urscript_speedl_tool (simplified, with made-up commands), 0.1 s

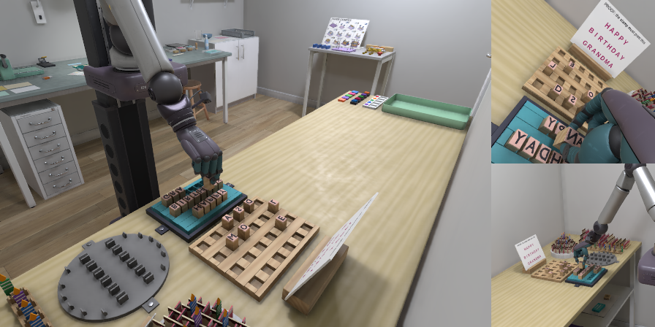R -84 411 620, 0 100 0, 78 0 -63, 6, tips 15 32 123, 15 61 125, 7 45 63, -10 42 56, -22 41 51. Camera 503, 1 51 86, 100 -2 0

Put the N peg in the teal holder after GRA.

speedl(in_tool([-0.044, -0.136, 0.013, 0.00, 0.00, 0.00]), a=5)
rq_move(255)
set_thumb([0.000, 0.000, 0.000])
set_index([0.000, 0.000, 0.000])
set_middle([0.000, 0.000, 0.000])
set_ring([0.000, 0.000, 0.000])
set_little([0.000, 0.000, 0.000])
